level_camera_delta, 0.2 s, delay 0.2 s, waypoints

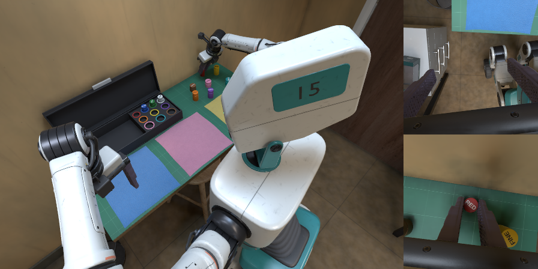R -9 829 1091, -28 91 31, 74 0 68, 25. L -231 579 233, 0 100 0, 60 0 80, 128. Base. Camera 1646, -1 79 61, 100 2 0

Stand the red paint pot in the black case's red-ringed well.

R500465500500500500494 B500500500
